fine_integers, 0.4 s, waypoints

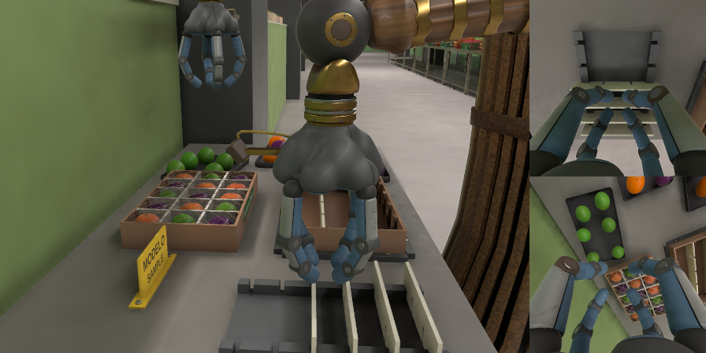R 665 -247 1080, 0 0 -100, 0 100 0, 56, tips 0 -38 179, 38 0 179, 0 38 179, -38 0 179. L 658 442 914, 0 0 -100, 40 -92 0, 30, tips 0 25 179, 24 0 179, 0 -24 179, -25 0 179. Camera 891 965 1195, -27 -92 -28, -96 28 0
66536,-24688,107981,-11,-31396,8,5598,0,-3791,17886,3766,2,17868,1,3766,17868,-3767,3,17868,65832,44220,91366,-30755,-6377,11,2970,0,2489,17902,2413,31,17916,12,-2441,17862,-2476,30,17899

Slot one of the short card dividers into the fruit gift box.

66569,-24718,107963,-11,-31402,-3,5599,0,-3742,17877,3729,2,17919,1,3729,17919,-3729,3,17919,67118,43631,87966,-30741,-6378,-37,2247,0,1991,17903,1813,31,17916,12,-2041,17862,-1976,31,17899
